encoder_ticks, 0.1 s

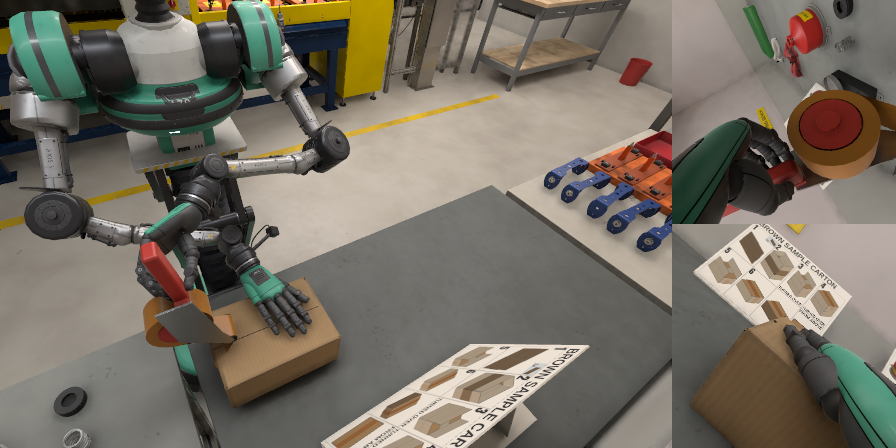R joints 43 18 -89 87 -25 -57 92, 477 76 46, 45 12 -88, 85 23 47, 29, tips 55 104 74, 27 143 97, 5 153 102, -18 145 97, -40 122 87. L joints 46 21 -65 112 4 -50 -37, 502 -103 304, 96 0 -28, 3 100 10, 16, tips 10 -36 124, 23 -66 125, 5 -67 125, -13 -68 122, -28 -68 109. Torso joints 409. Base. Camera 900 -62 796, -61 37 -70, 46 88 7
2535,2251,1033,3039,1767,1402,3090,29,55,104,74,27,143,97,5,153,102,-18,145,97,-40,122,87,2571,2290,1308,3327,2092,1477,1632,16,10,-36,124,23,-66,125,5,-67,125,-13,-68,122,-28,-68,109,409,0,0,2048

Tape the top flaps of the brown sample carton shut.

2531,2242,1026,3016,1770,1404,3088,29,57,102,76,26,141,99,4,151,105,-18,144,98,-40,123,85,2624,2265,1286,3312,2140,1406,1583,1,8,-65,110,22,-59,122,5,-57,121,-12,-60,120,-29,-65,109,409,0,0,2048
